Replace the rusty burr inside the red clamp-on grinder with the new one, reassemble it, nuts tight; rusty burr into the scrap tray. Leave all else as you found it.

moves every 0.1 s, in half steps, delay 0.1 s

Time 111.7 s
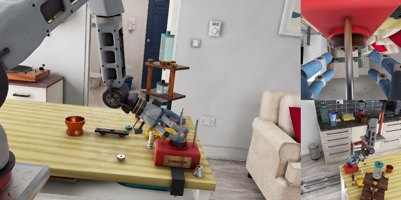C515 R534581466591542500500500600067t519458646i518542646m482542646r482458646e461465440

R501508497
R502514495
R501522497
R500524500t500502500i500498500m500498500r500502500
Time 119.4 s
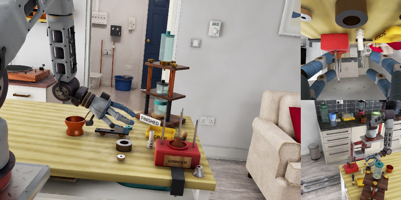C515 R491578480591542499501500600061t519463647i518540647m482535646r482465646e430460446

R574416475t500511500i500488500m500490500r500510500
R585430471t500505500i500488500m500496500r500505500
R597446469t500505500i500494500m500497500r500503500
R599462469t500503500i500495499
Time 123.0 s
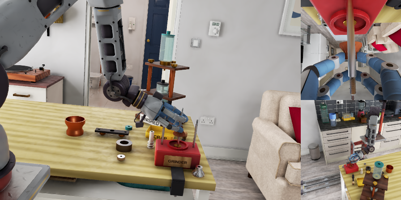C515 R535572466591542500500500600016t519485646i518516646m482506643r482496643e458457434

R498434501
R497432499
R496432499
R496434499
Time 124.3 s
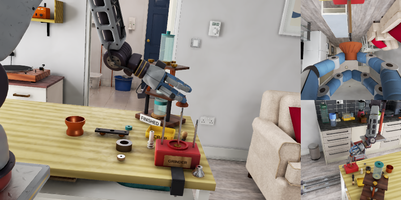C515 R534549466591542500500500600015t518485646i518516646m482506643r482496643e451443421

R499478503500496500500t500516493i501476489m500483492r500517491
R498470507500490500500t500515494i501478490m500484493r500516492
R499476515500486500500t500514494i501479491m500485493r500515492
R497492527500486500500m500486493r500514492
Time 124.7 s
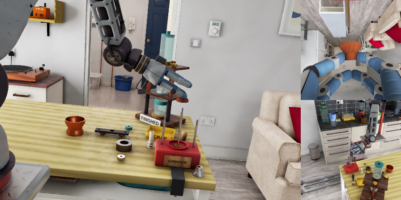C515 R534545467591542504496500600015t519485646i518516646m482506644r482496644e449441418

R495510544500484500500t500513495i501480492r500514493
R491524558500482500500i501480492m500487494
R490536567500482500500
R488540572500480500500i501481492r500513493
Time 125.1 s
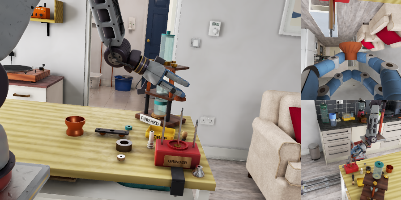C515 R533548477589542514484500599016t519484646i518516646m482507644r482496644e449442420

R488542574500480500500i501481492
R488540574500480500500i501482492
R488542574500478500500i501482493m500488494
R490542574502478499500
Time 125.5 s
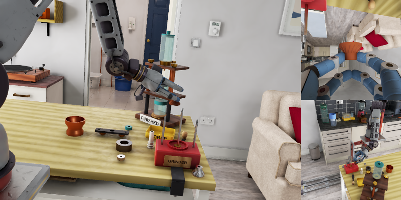C515 R530558495586542528469500595016t519484646i518516646m482507644r482496644e452451431

R490542574502478499500
R490544572500478500500
R490550567500480500500
R491558563500480500500
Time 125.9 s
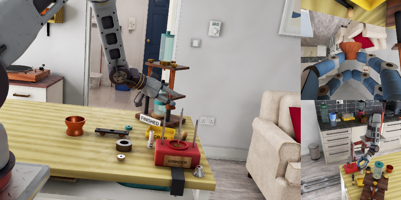C515 R528567510581542541455500589016t519484646i518516646m482507644r482496644e454460439

R492566554500480500500
R494572543500482500500
R498574530500482500500
R499570520500484500500
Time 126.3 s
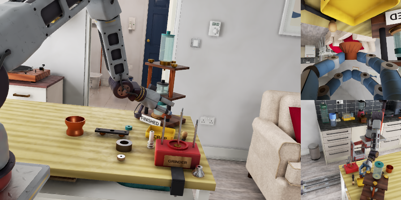C515 R527582520575542551444500583016t519485646i518516646m482507644r482496644e458472447

R499560509500486500500
R499548504500488500500
R500530500501492502500
R500516500
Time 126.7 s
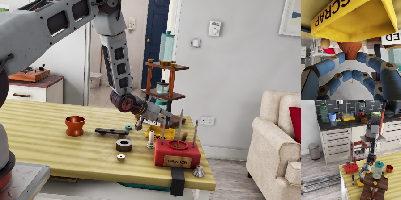C515 R527592521571542557437500578016t519485646i518516646m482507644r482496644e462480450

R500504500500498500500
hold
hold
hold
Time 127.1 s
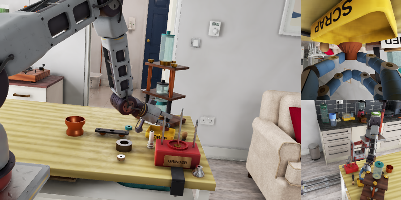C515 R527593522570542558437500577016t519485646i518516646m482507644r482496644e463480450

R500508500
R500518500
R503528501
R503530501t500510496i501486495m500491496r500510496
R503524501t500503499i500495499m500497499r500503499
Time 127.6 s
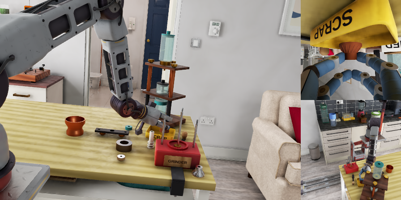C515 R527596522570542558437500577016t519485646i518516646m482507644r482496644e463483451

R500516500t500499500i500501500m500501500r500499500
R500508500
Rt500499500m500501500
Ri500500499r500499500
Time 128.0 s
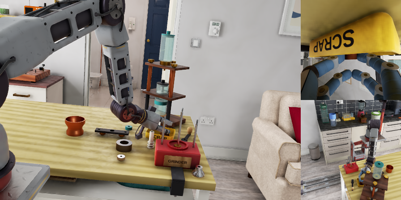C515 R527600522570542558437500577020t519483646i518518647m482508644r482494644e464486452

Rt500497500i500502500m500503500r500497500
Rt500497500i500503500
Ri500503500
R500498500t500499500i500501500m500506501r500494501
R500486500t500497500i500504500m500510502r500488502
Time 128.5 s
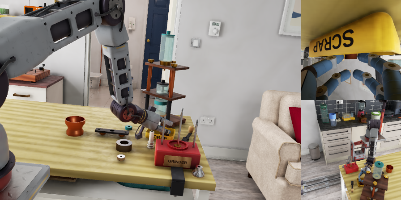C515 R527600522570542558437500577025t519479647i518521646m482511644r482491644e464486452

R499470498t500497500m500511502r500487502
R501448497500496500500t500498500i500502500r500490501
R502430495500490500500
R505410490502486499500m500502500r500497500
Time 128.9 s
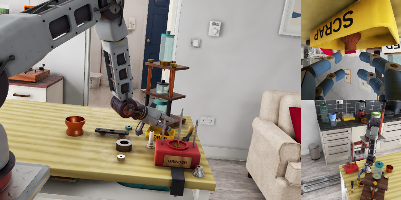C515 R527592522569542559435500576031t519477647i518524646m482522646r482479646e464478448

R505400483501484497500
R509394473501484497500m500501500
R511396464500482500500
R517402452500482500500
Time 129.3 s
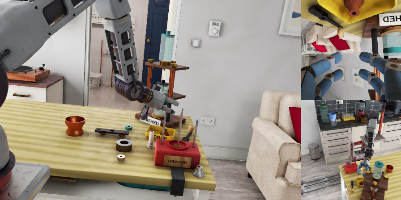C515 R528571518562541567427500568031t519477647i518524646m482523646r482477646e463461435

R521410441501480497500
R525422427501480497500
R529434415502478499500
R533448408502478499500
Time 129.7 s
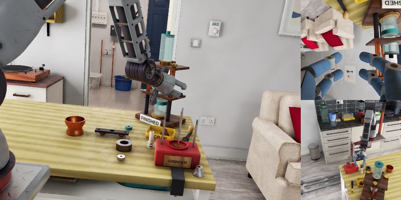C515 R532553505553540575418500557031t519477647i518524646m482523646r482477646e465447417

R535462402502478499500
R534474399501476497500
R536484394499476498500
R536498394500476500500
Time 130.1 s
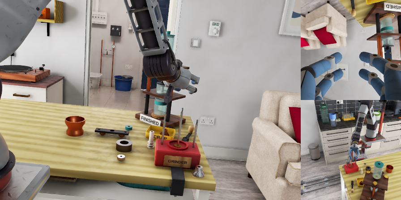C515 R539546484540538583410500543031t519477647i518524646m482523646r482477646e471442400

R535510396502476499500
R533528403502476499500
R530544413502478499500
R526562425502478499500
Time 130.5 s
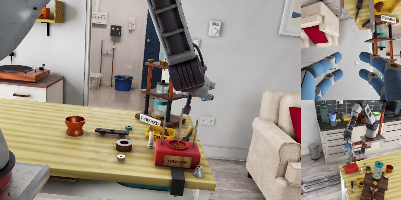C515 R545548466528537589405500530031t519477647i518524646m482523646r482477646e479444391

R524576436502478499500
R522590448500478500500
R517600458500480500500
R513604470502482499500
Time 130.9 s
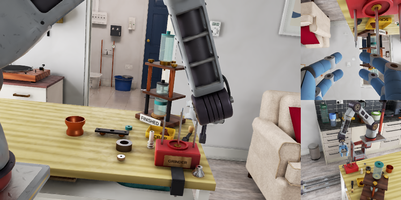C515 R550565451512536593401500513031t519477647i518524646m482523646r482477646e500461383

R510602480502482499500
R506590487500482500500
R504578492500484500500
R503562497500486500500
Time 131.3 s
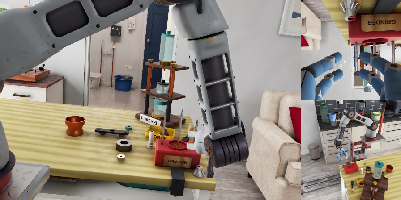C515 R551585447500535594400500500031t519477647i518524646m482523646r482477646e512479382

R502550499502488499500
R502532499
R500520500500498500500
hold
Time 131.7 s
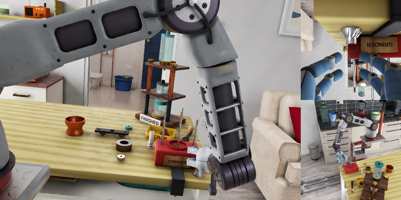C515 R551594447493534594400500493031t519477647i518524646m482523646r482477646e516487382

hold
hold
hold
R498506505
R497514510
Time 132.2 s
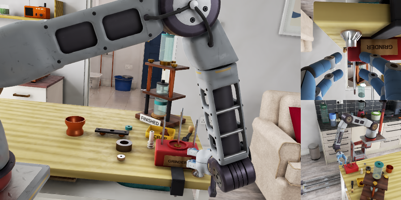C515 R551595447493534594400500493031t519477647i518524646m482523646r482477646e516487382

R498522507
R499524503t500502500i500499500m500499500r500501500
R500522500t500505500i500495500m500495500r500505500
R500516500t500508500i500492500m500492500r500508500
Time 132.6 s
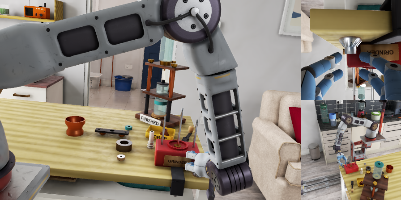C515 R550599448493534594400500493030t519478647i518523646m482523646r482477646e517491383

Rt500510500i500489500m500489500r500511500
Rt500502499i500497499m500497499r500503499
Rt500506498i500491497m500492497r500508497
Rt500511494i500483492m500487493r500513493
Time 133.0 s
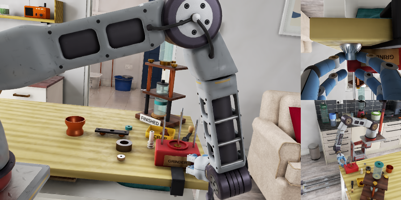C515 R550601448493534594400500493018t519484647i518518647m482514646r482485646e517492383

Rt500514494i500480491m500483492r500517492
Rr500512494
Rt500514494i500479491m500490496r500510496
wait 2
R501486497
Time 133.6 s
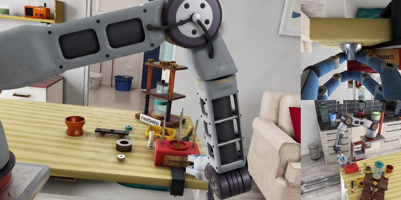C515 R550601448493534594400500493015t519485646i518516646m482506642r482494642e517492383

R501472496
R500450494
R500436494
R500430494
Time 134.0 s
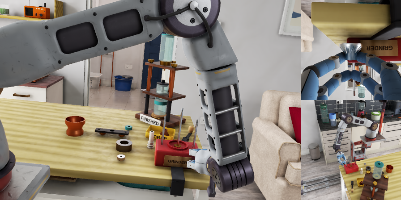C515 R550592447493534594400500493015t519485646i518516646m482506642r482494642e514484382

R501436497
R498444501500508500500
R497452503500518500500
R494456506500526500500
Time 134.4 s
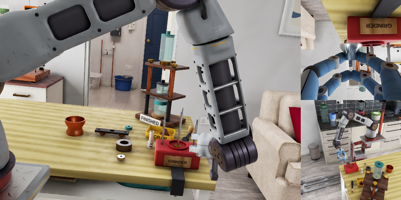C515 R550580447499534594400500499015t519485646i518516646m482506642r482494642e508473381

R494458506500530500500
R494456506500532500500
R493456509500532500500
R491456512500534500500
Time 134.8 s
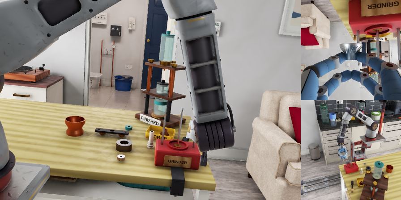C515 R550571448520535592402500521015t519485646i518516646m482506642r482494642e500462383

R489458510500538500500
R488458513501538502500
R488460513501540502500
R488460515500540500500
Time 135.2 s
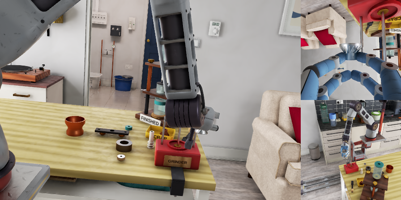C515 R548563450541535584410500543015t519485646i518516646m482506642r482494642e492453387

R485460516500542500500
R483460517500542500500
R481462519500542500500
R482464521500542500500
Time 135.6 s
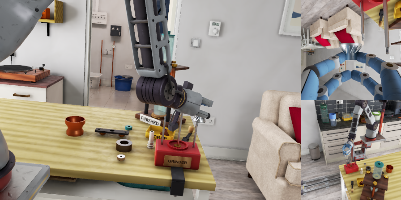C515 R546554453566535566429500570015t519485646i518516646m482506642r482494642e474443396

R480466522500544500500
R479468525500544500500
R478470527503542501500
R476474528503540501500
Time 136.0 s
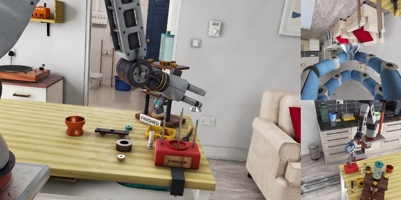C515 R542548457581536547450500587015t519485646i518516646m482506642r482494642e464439402

R476474528500538500500
R475480530500538500500
R477486530501536502500
R479502525501534502500
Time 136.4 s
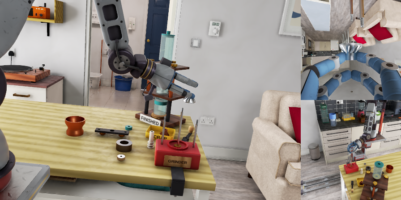C515 R537543463591536521477500597015t519485646i518516646m482506642r482494642e452438412

R483514519501532502500
R490526514500528500500
R495528508500524500500
R499522503500516500500
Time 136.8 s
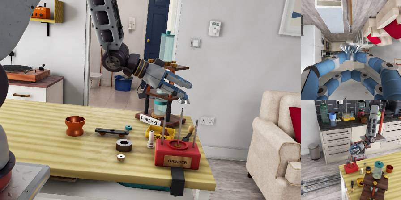C515 R534548466593536502498500600015t519485646i518516646m482506642r482494642e451444421

R500512500
hold
hold
hold
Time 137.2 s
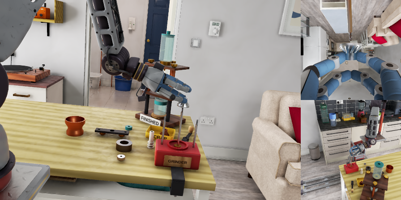C515 R534549466593536500500500600015t519485646i518516646m482506642r482494642e451445423

R500502500
R499504498
R497506499
R500508500
R501510502
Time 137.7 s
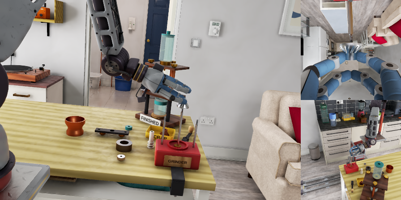C515 R534550465593536500500500600015t519485646i518516646m482506642r482494642e451445424

R500510500
R500510500
R500510500
R500510500
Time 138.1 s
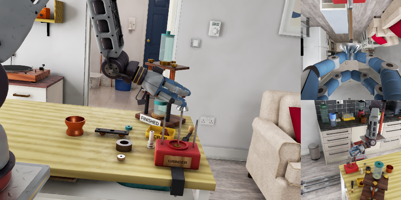C515 R534552466593536500500500600015t519485646i518516646m482506642r482494642e452447425

R500510500
R500512500
R500512500
R500508500
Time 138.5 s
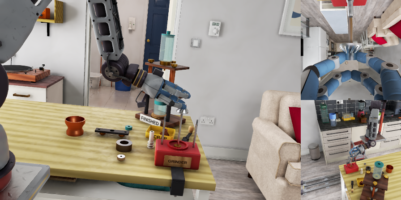C515 R534555466593536500500500600015t519485646i518516646m482506642r482494642e453448427

R500504500
hold
hold
hold
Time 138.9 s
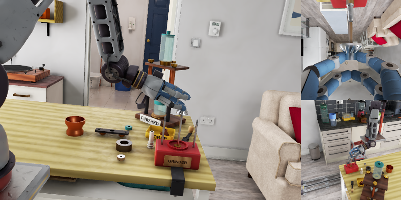C515 R534556466593536500500500600015t519485646i518516646m482506642r482494642e453449427

R500512500499500503500
R500524500499500504500
R503540501500500506500
R503548501501500508500
R502554499
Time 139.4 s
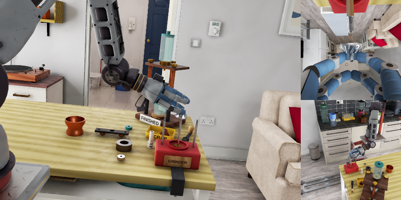C515 R534562466592539500500500600015t519485646i518516646m482506642r482494642e456452430

R500554500
R500556500
R500554500
R500552500
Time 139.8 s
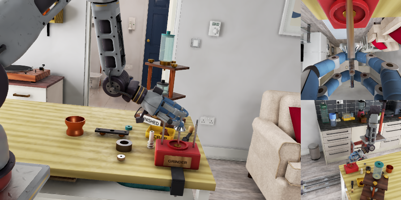C515 R534573466591541500501500600015t519485646i518516646m482506642r482494642e459460436

R500550500
R500542500
R500530500
R500520500
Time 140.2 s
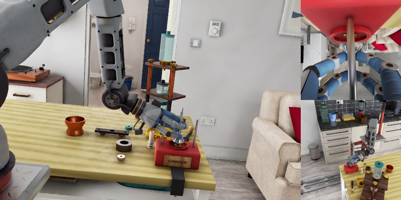C515 R534583466591541500501500600015t519485646i518516646m482506642r482494642e462467441

R500514500
hold
Rt499513495i501479491
R500500500
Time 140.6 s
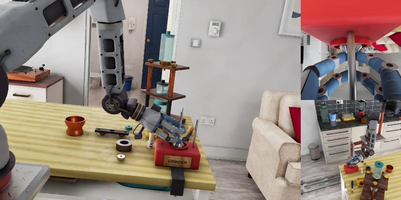C515 R534585466591541500500500600015t519485646i518516646m482506642r482494642e462468442

hold
Rt500510496i501484494m500493497r500507497
Rt500504499i500494498m500497499r500502499
R502498499t501500500i500501500m500501500r500499500
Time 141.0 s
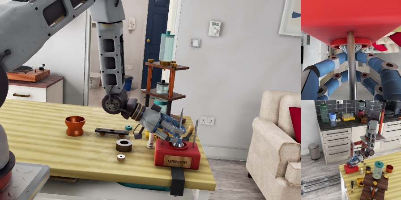C515 R534585466591541500500500600015t518485646i518516646m482506642r482494642e462468442

Rt500499500
Ri500501500m500501500
Rt500499500m500501500r500499500
Rt500497500i500502500m500503500r500497500
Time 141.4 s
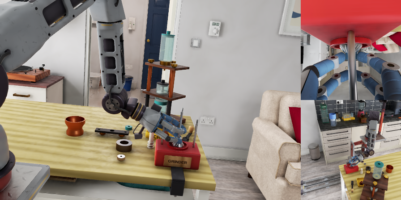C515 R535585466591541500500500600019t518484646i518518646m482507643r482493643e462468442

Rt500493500i500506500m500510502r500490502
Ri500507500m500512503r500488503
Rt500496500i500504500m500512503r500489503
R498498501t500499500i500501500r500493502
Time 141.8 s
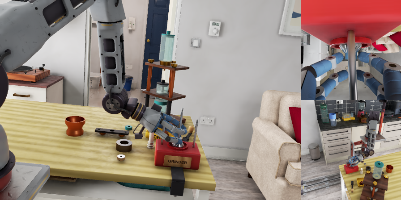C515 R535585466591541500500500600031t518477646i518524646m482516645r482483645e463468442

R498486501t500497500i500502500m500508501r500493501
R500468500t500494500i500506500m500509501r500491501
R498446501t500490500i500509500m500511500r500488500
R494430502t500489500i500511500m500512500r500487500
